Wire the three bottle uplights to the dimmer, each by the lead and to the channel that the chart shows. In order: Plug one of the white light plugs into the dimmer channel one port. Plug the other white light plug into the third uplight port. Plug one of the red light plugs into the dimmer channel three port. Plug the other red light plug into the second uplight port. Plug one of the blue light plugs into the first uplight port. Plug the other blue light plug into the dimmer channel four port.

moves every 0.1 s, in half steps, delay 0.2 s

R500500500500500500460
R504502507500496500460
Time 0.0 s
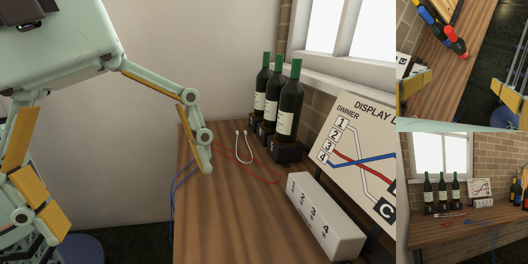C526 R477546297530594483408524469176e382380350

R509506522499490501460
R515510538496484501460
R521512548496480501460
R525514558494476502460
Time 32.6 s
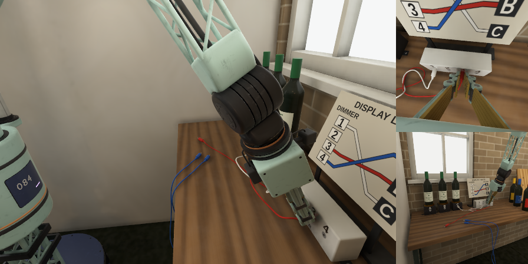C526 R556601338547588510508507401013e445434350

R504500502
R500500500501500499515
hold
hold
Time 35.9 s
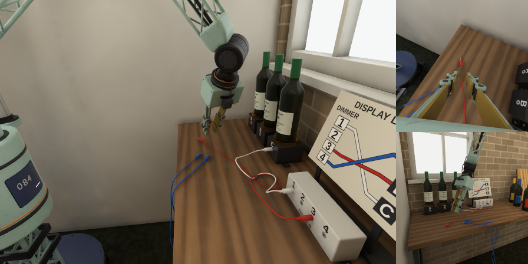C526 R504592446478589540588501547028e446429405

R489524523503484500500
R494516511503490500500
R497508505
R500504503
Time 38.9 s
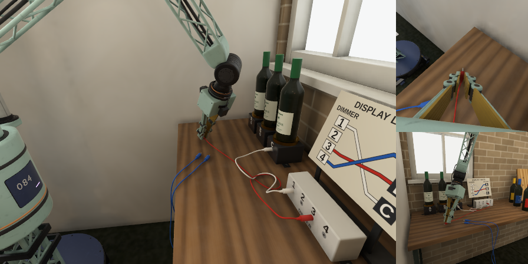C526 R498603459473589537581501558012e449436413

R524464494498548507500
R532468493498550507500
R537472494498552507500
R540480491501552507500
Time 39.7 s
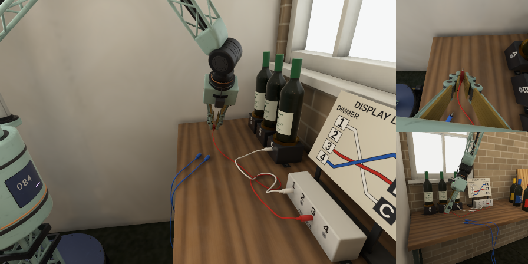C526 R513592456494588548598513487012e444426405

R547502490502552506500
R546504489503552503500
R545504490504552502500
R546506491504552502500
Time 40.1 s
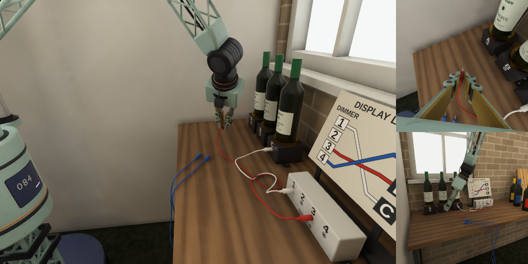C526 R523592454508587549585520451012e444426403

R546508491505552503500
R546510491505552503500
R546512491504552502500
R543514494504552502500
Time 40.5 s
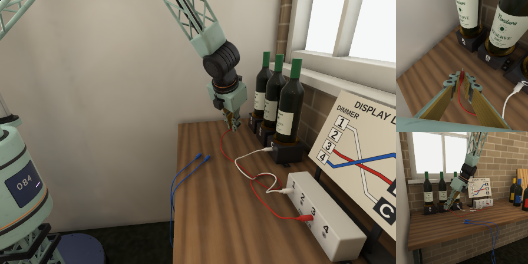C526 R534593452523585546559526423012e444426404

R541516495504552502500
R537518497504548499500
R533518498503542500500
R527514497503532500500
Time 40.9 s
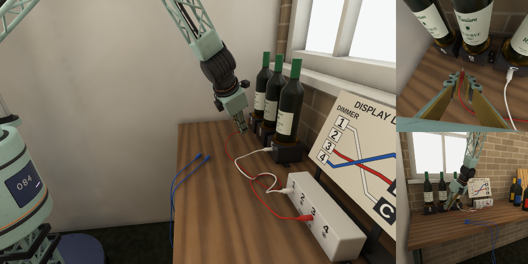C526 R542597450537584539525531408012e445428407

R521512500501524499500
R517510501500514497500
R515510502
hold
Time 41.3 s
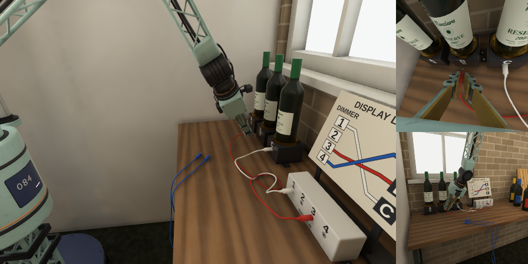C526 R547600450543584533508533406013e446431411

hold
hold
hold
R507502502
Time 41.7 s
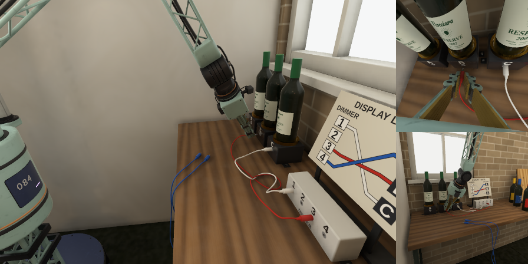C526 R548601450544584533508533406013e447432411

R513500502
R515502502
R517498501
R517498501
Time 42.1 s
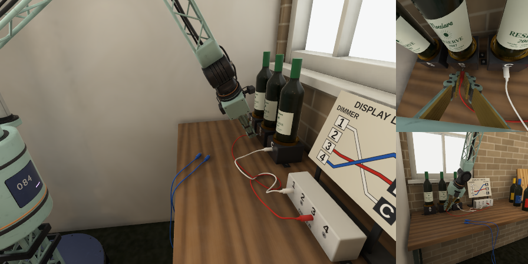C526 R550601450543584533508533406013e448433411

R515498502
R517498501
R517498501
R517498501500502497500
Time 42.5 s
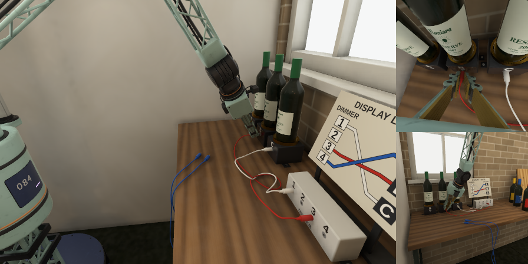C526 R553601451543584533508533406013e448434411

R520498501
hold
R511498501
hold
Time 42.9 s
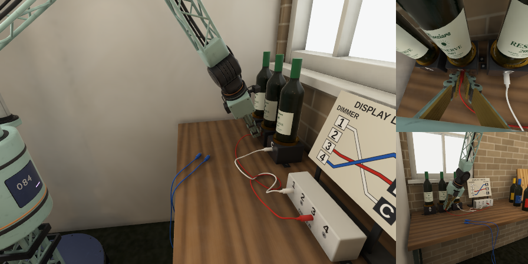C526 R554601451543584532508532406013e449435411

hold
R506500500
R501500501500502497515
R500500500
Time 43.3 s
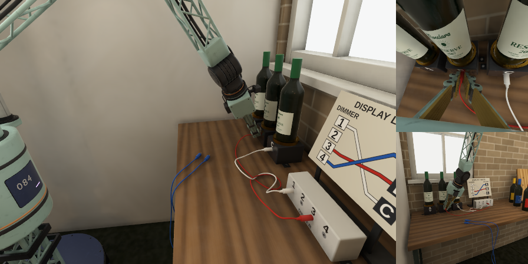C526 R554601451544584533508533406013e449435411

hold
hold
hold
hold
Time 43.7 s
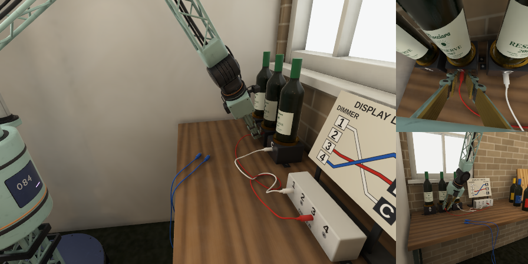C526 R555601451544584532507532406028e449434411

R489486499
R477468499500498500500
R461452492497488500500
R446452487493478498500
R428458476492470497500
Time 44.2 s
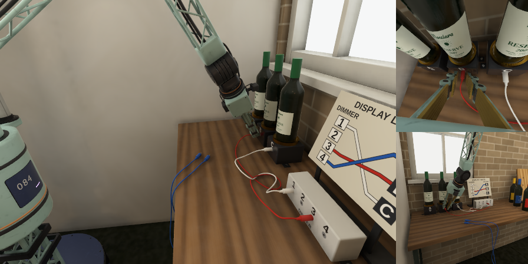C526 R551596450544584533509532406028e445428410

R415468468489466496500
R413482459489464499500
R411492456487462501500
R408502453487460501500
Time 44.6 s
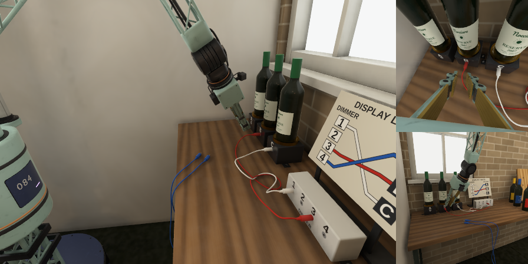C526 R536587445540584535531524408028e436417404

R407506452489460499500
R408510451489460499500
R409512452489460499500
R411516454489460499500
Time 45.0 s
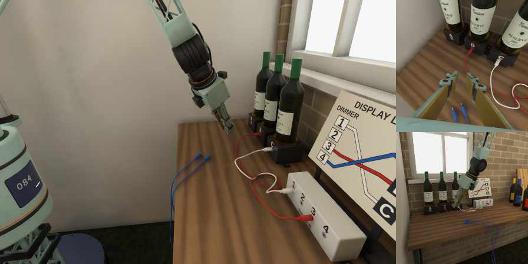C526 R517587434533586538556514418028e431410396

R412520455490462498500
R422528460490464498500
R434534468493468498500
R449536476494476500500
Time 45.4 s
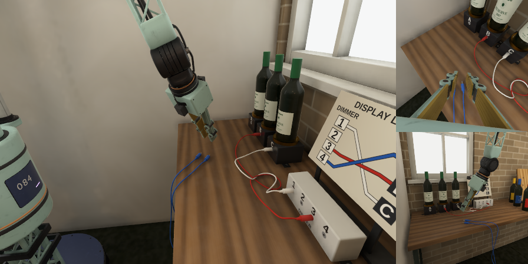C526 R498590424527588539577505436028e429407389

R463534482496482498500
R478526490496486498500
R486518494497492500500
R492510499499496501500
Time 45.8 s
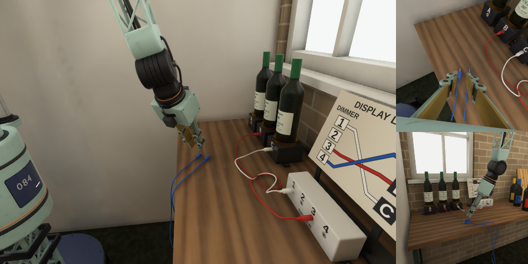C526 R489597419523589540587500450028e432410386

R497504500
hold
hold
R504512507
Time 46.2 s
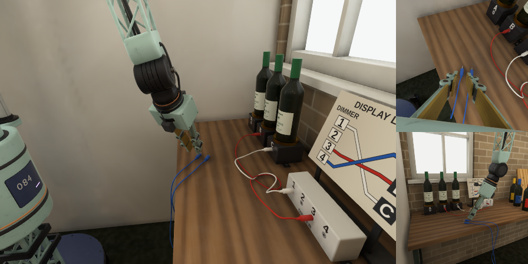C526 R488598419522589540588500453028e432411386

R508524515
R512528519
R510526518500502500500
R506526513
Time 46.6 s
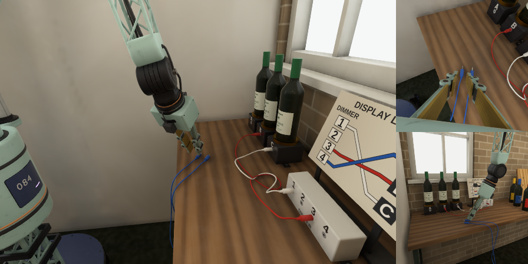C526 R489602421521589540588500453028e435414388

R506526510
R504518504
R501514501
R500508500
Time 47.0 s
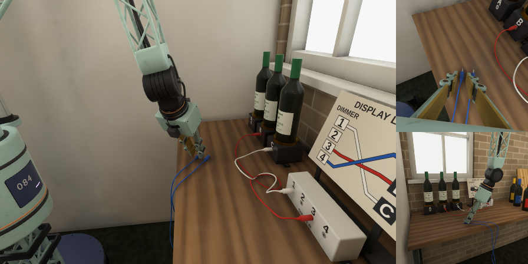C526 R490607424521589540588500452028e439419389

R500504500
hold
hold
hold
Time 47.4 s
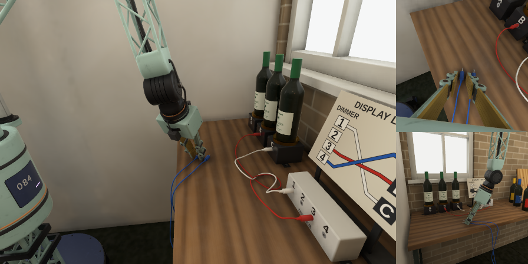C526 R490609424522589540588500452028e440420390

R500500500500500500472
hold
hold
hold
hold
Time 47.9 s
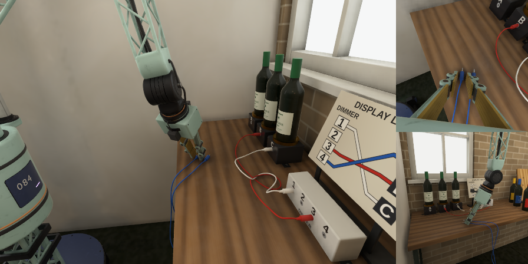C526 R490609424522589540588500452018e440420389

hold
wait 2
R504480504
R508458509501504501500
R516440521502514506500
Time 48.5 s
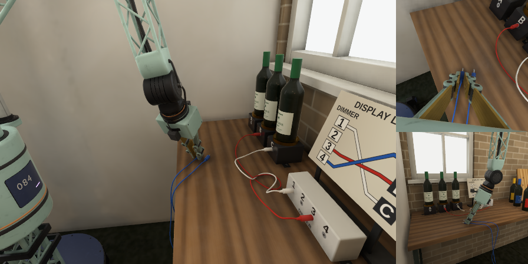C526 R491607424522589540588500452013e439419390

R532436536505524509500
R548446557508532509500
R562460573509536508500
R570478582512538508500
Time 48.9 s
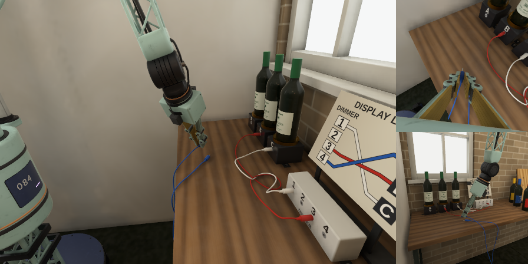C526 R497594432523589539578507438013e432411395

R570488585514538506500
R571496586515536505500
R573500585517536504500
R574500584517538504500
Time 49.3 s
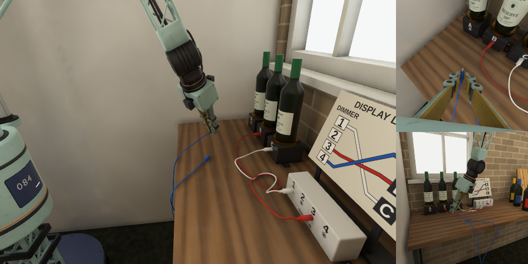C526 R512592450527588539557518420013e433414408

R574502584517538504500
R574506584515538502500
R577512578516538500500
R575518567516534500500
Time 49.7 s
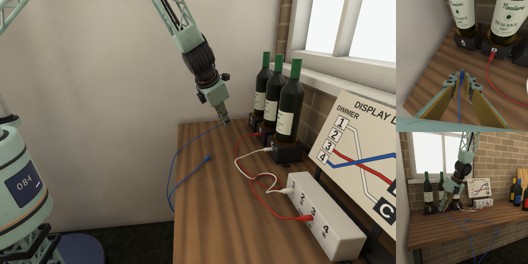C526 R527593468533586540532529410013e437421419

R566522554514528498500
R556526536511524498500
R545524524509518498500
R529520512504510499500
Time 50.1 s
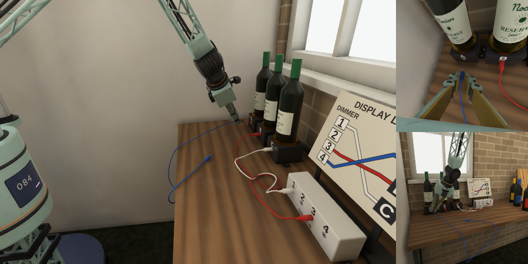C526 R541598480540583539511538408013e443431427

R521512506
R510506502501502499500
hold
hold
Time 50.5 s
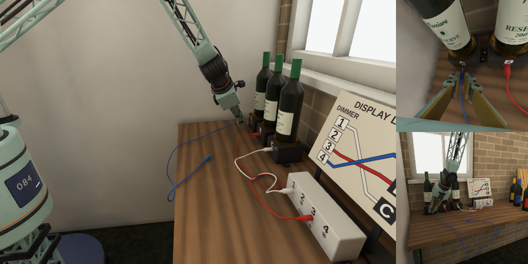C526 R546601483542582539507539408013e445436429

R500500497
R501502499
R507500499
R513500499
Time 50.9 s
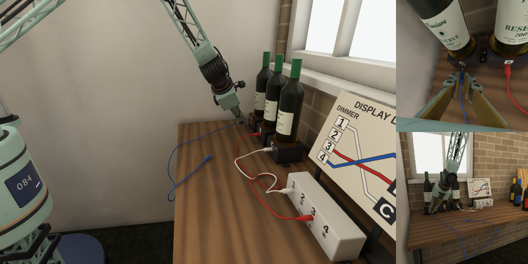C526 R546601482542582539507540408013e445436429

R516500500
R517498501
R515498502
R515498502
